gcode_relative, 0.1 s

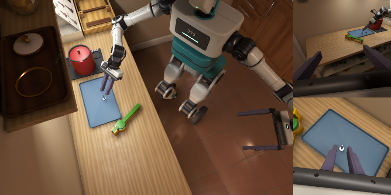R 594 -218 857, 57 3 -82, 5 -100 0, 30. L 382 463 1072, 61 -72 -35, -73 -67 12, 128. Base. Camera 857 370 1875, -34 -33 -88, -69 72 0

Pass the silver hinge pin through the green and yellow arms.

G4 P0
